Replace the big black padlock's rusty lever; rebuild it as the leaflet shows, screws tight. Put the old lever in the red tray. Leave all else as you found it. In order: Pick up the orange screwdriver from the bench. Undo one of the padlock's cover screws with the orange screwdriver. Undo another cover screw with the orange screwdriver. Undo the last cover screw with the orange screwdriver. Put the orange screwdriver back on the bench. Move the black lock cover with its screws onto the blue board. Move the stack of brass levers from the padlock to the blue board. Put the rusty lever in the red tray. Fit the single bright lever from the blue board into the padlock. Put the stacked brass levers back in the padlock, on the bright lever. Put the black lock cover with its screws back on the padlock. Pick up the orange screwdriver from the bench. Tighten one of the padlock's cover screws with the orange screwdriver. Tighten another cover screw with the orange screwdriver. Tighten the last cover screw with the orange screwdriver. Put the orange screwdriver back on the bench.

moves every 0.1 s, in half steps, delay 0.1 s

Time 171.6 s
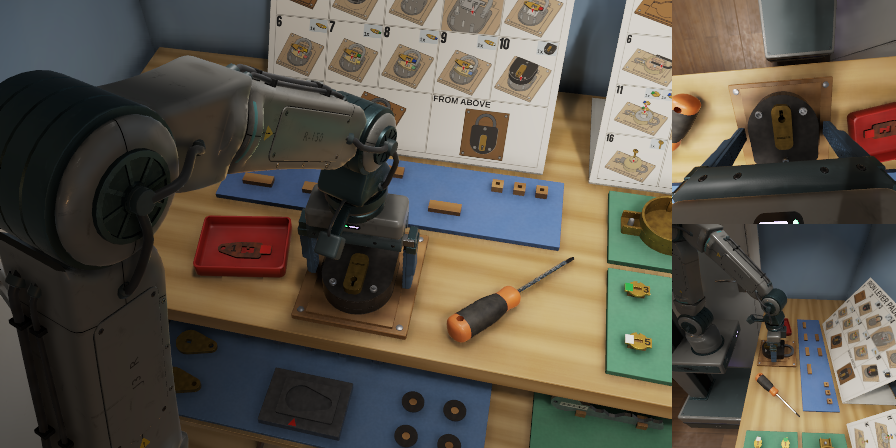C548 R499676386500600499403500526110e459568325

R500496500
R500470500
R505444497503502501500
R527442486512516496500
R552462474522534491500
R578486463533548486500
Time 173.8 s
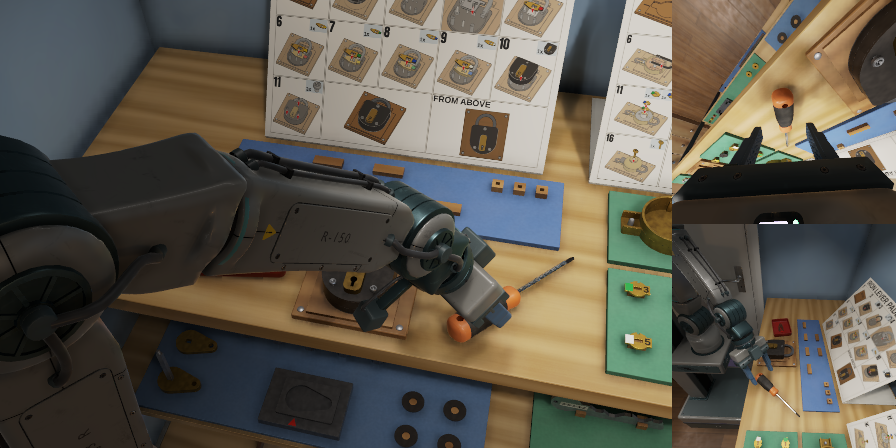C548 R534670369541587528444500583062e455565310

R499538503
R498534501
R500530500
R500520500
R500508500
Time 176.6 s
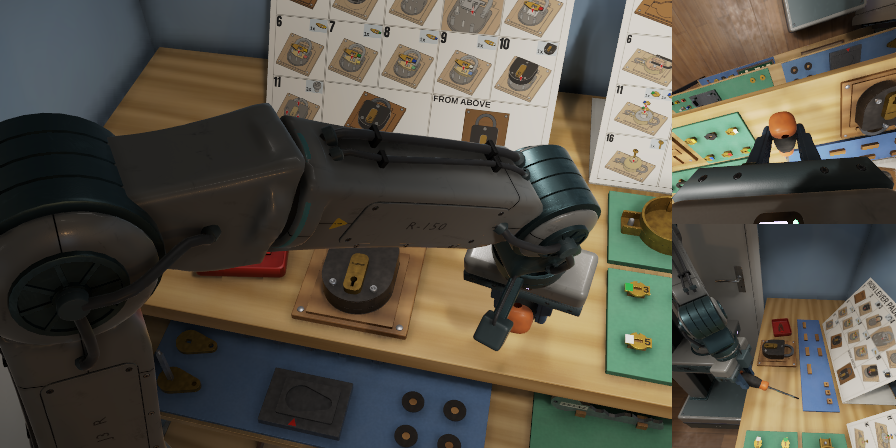C548 R544654356506598518405500531033e463566315

R547456496457416504500
R543458514456416497500
R532458529458416492500
R520458544460416487500
R507460555463416480500
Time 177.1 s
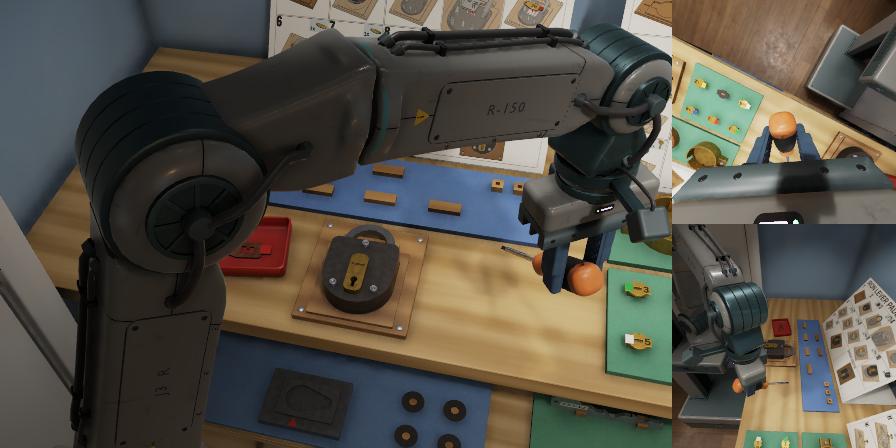C548 R554643360507598484410500457033e472571328

R492464560467416474500
R479468560471416470500
R459472561477418467500
R444480557481426467500
R437504543488446477500
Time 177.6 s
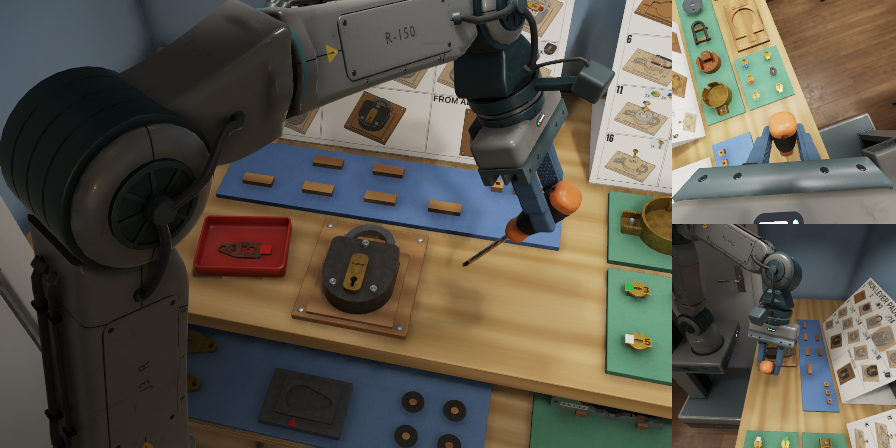C548 R546636376547586480461500408033e460567323

R443528524495468487500
R457544513
R462542510502496504500
R457524513505500520500
R452504511508500534500
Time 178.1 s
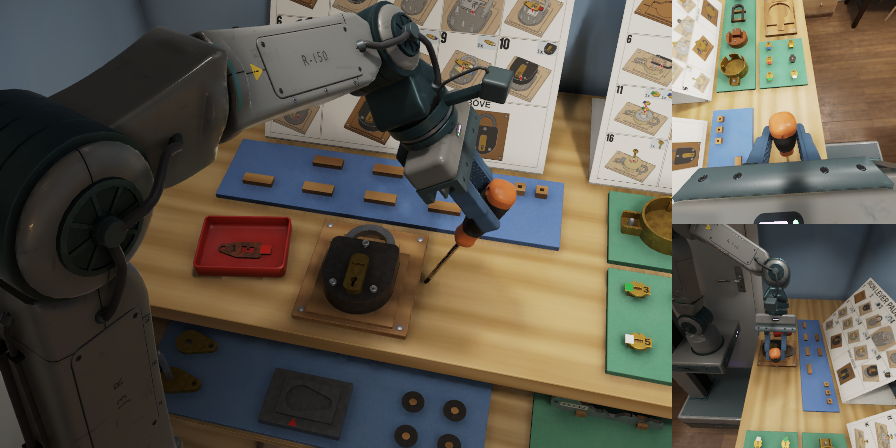C548 R534644380551585487474500403033e456566319

R449492510511500544500
R453492513511500548500
R453492513513500552500
R451494514515500553500
R449496515515500553500
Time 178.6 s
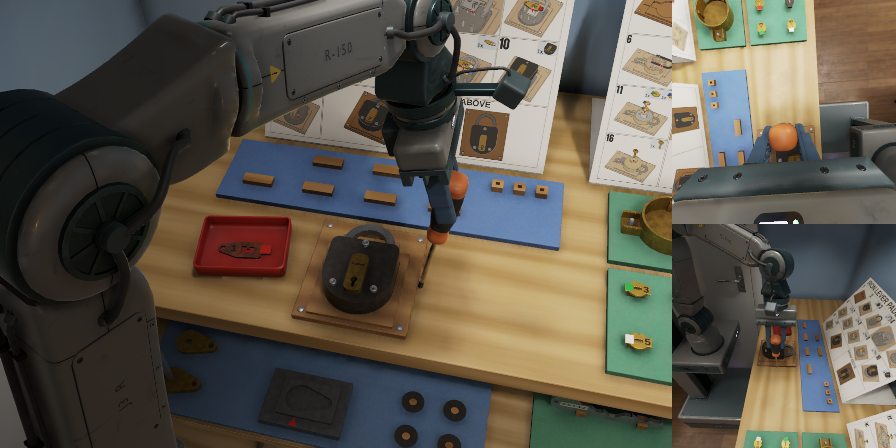C548 R522642383514599496474500403031e458566319

R459496512513500547500
R490494503
R523492493502500508500
R538494490499500494500
R538498490496500488500
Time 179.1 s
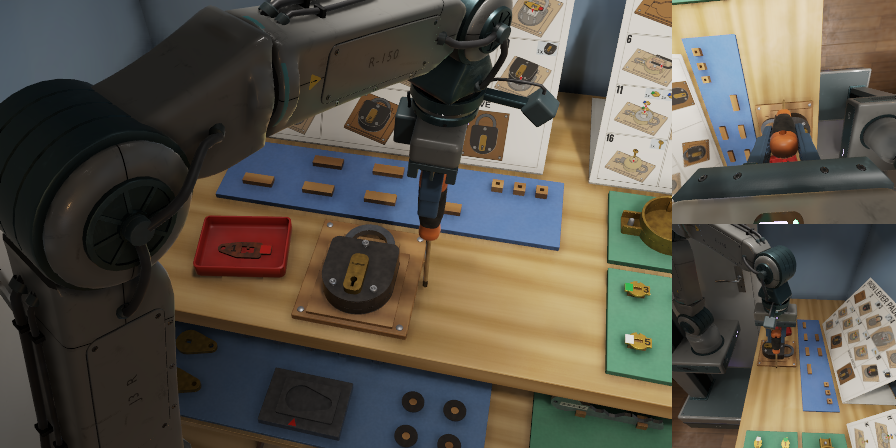C548 R522641383495600501475500403031e461567322

R523510493
R508516498
R500512500
R500508500
hold
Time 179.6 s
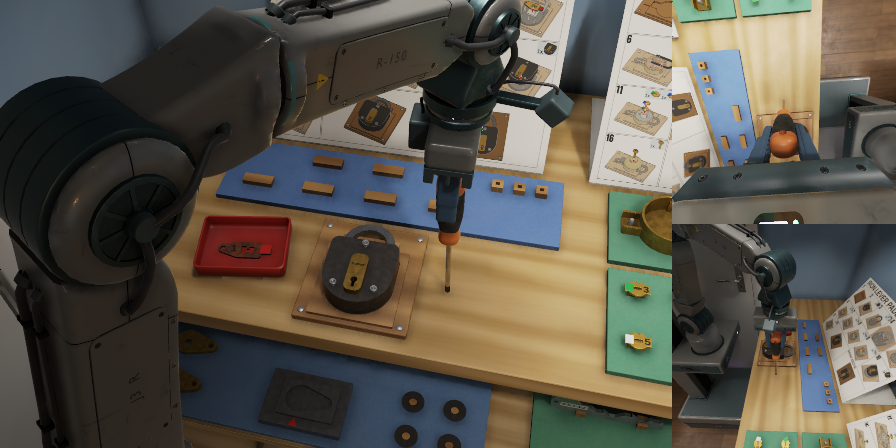C548 R525642382499600500475499403031e462567323

hold
R500486500
R497462499500498500500
R481438494502488499500
R460432487502472499500
R426444477500454500500
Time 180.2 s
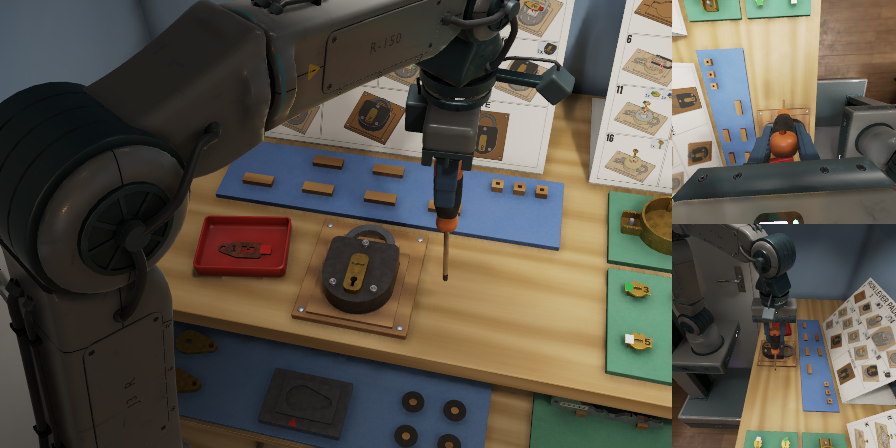C548 R521632381499600500484500401031e459566318

R401462469500444500500
R401482469500448500500
R422496474500460500500
R457504486498478501500
R484502495
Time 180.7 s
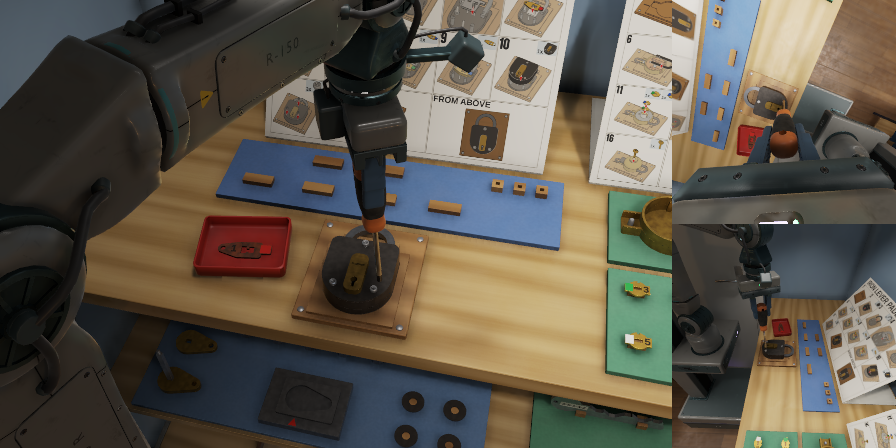C548 R501627375500600500521500402031e449565303

hold
hold
R501506502
R500512504501500497500
R500516504
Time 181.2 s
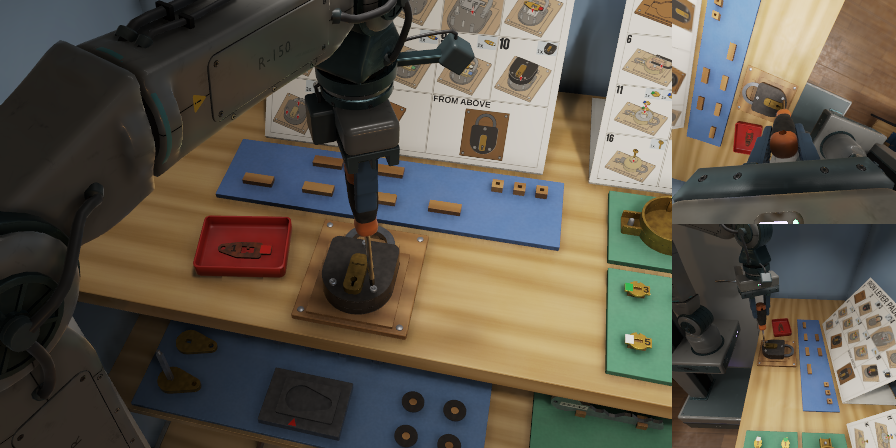C548 R501629375500600500522500402031e449565303

R500514500
R500512500
R502510499
hold
hold
R501510506500548500500
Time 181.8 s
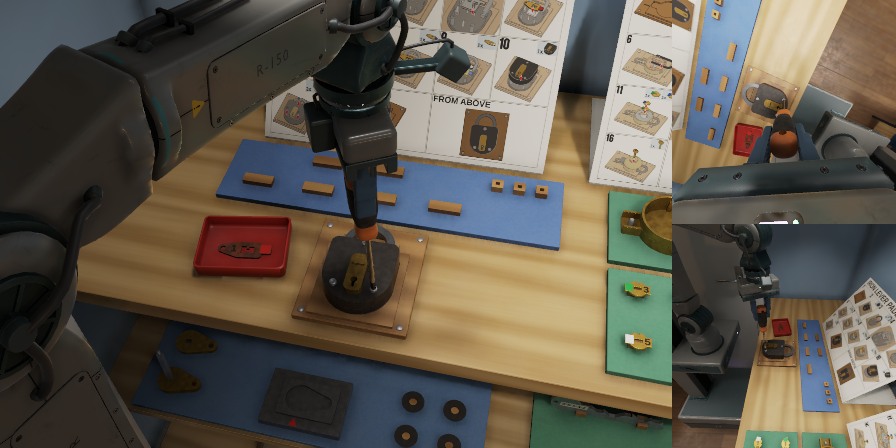C548 R500630375501600500522500402031e449565303

R500510509500598500500
R502510513500624500500
R505510511500628500500
R507510510500628500500
R508508507500628500500
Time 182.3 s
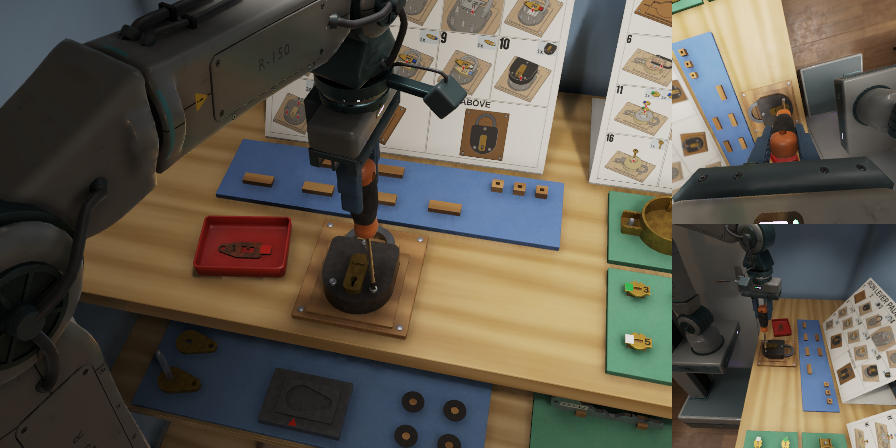C548 R501630378501600500439500421031e450565306

R509508504500628500500
R511508504502628499500
R512508501500628500500
R511508499500628500500
R511508495500628500500
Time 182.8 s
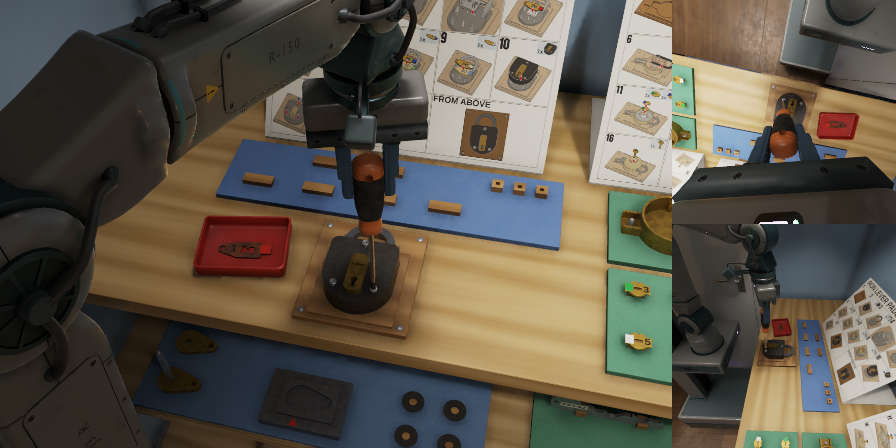C548 R503630379501600500402501519031e451565308

R508508494502626499500
R507508492502626499500
R505508493500628500500
R504508491500628500500
R502508490500628500500
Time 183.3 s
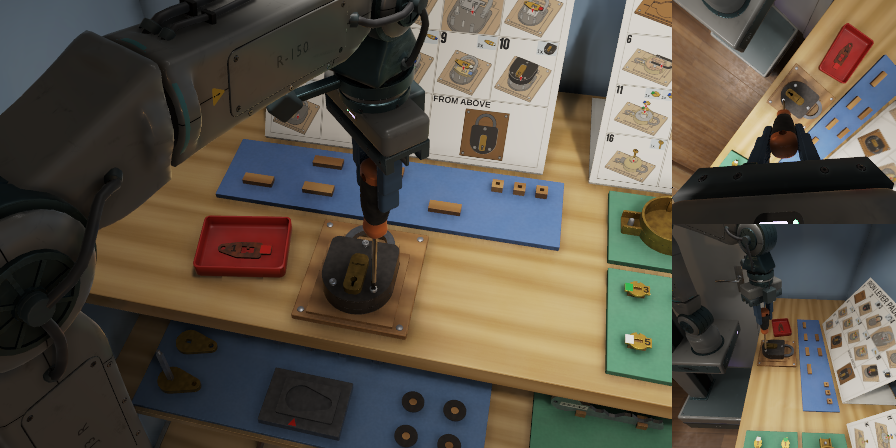C548 R505630377501600500473500596031e451565307

R499508489502628499500
R497508490502628499500
R494508492500628500500
R493508495500628500500
R491508496500628500500
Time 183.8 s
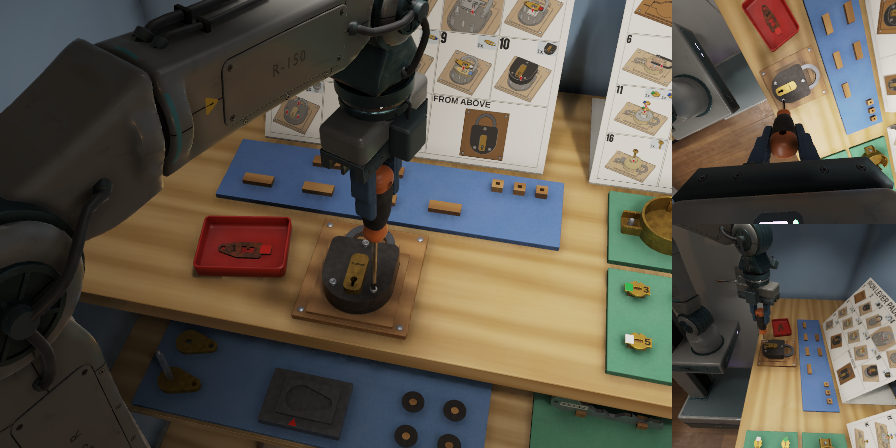C548 R504631374501600500575500567031e449565305

R492506497502620499500
R495498498500578500500
R498488501500524500500
R503488501500458500500
R507494501500406500500
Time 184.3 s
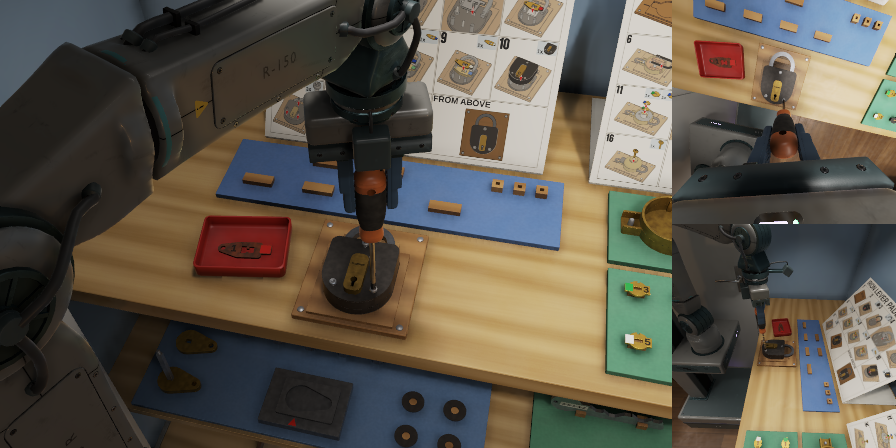C548 R503629374501600500600500510031e448565304

R509502504500380500500
R510500506498374501500
R506500508498374501500
R505500509498374501500
R503500510500374500500
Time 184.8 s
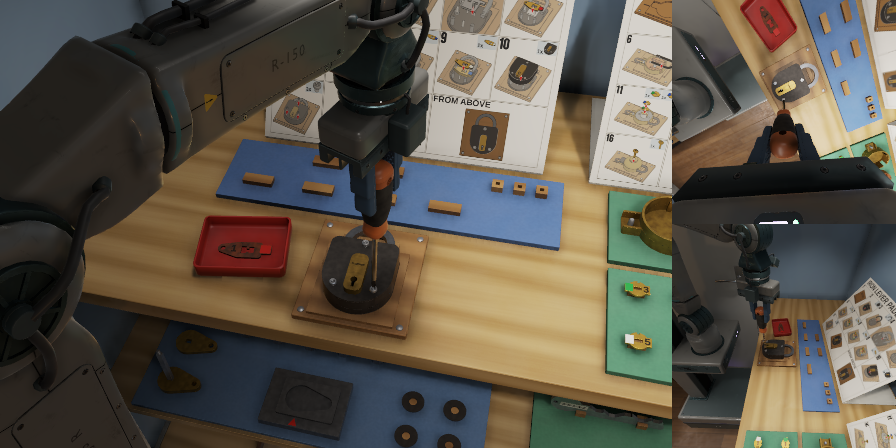C548 R505629375501600500541500591031e450565306

R501498511500374500500
R498500510498374501500
R496500509498374501500
R495500507498374501500
R492498506500374500500
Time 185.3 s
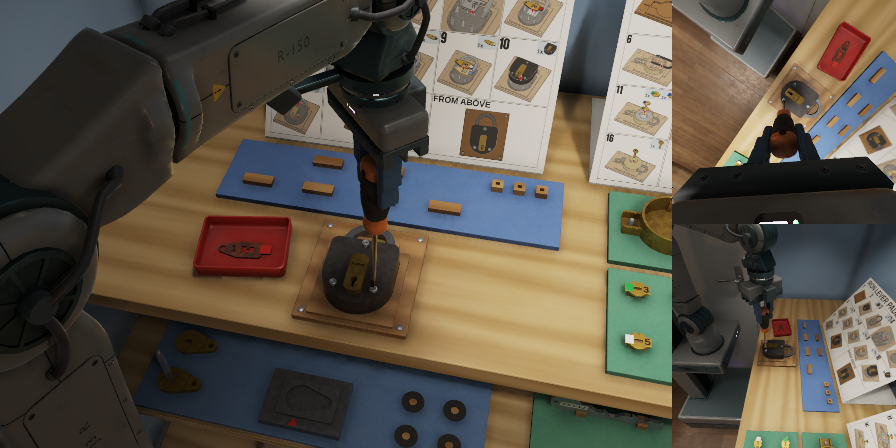C548 R505629378501600500437500578031e451565307

R491500505500374500500
R490500503498374501500
R489500501498372501500
R490500498498372501500
R491500496500374500500
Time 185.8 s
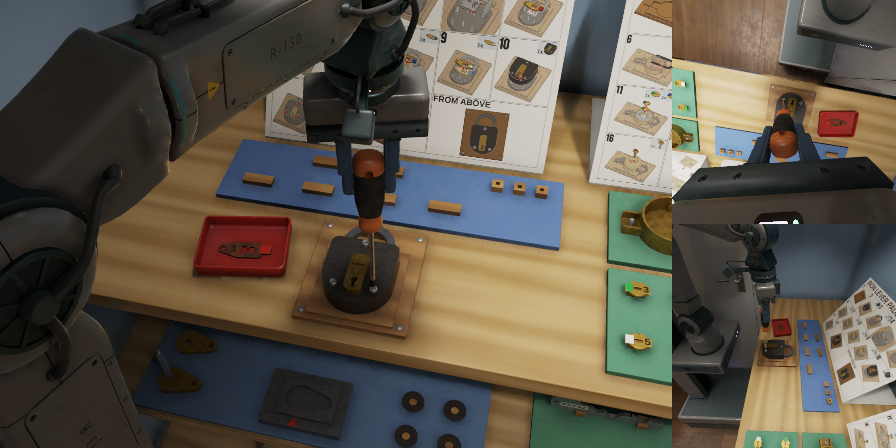C548 R502629379500600500403500478031e451565306

R492498493500374500500
R494500492500374500500
R495500491498374501500
R497500490498374501500
R497500490500382500500
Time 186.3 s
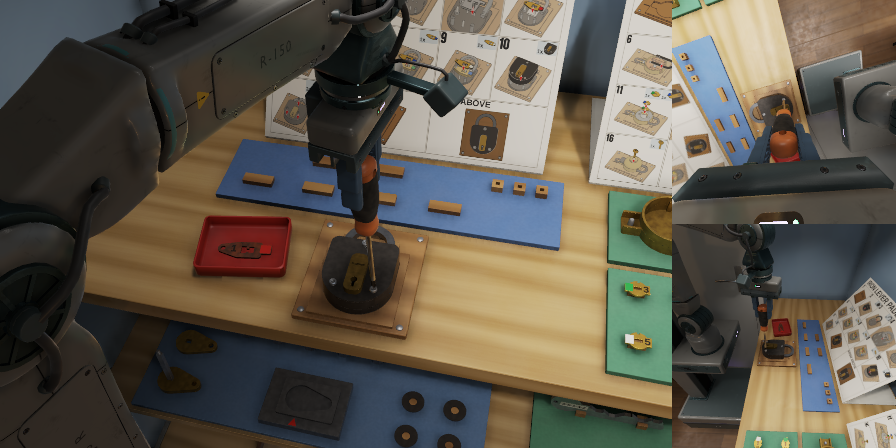C548 R501629377501600500476500403031e450565304

R499506494500422500500
R501512497500468500500
R501514502
R500510500
hold
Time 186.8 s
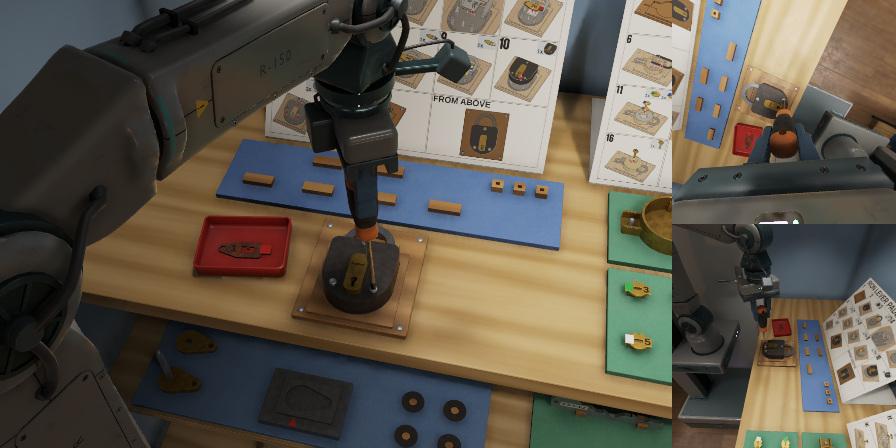C548 R500631376501600500522500402031e450565303

hold
R500508504500550500500
R500508509500600500500
R503508510500626500500
R505508509500628500500
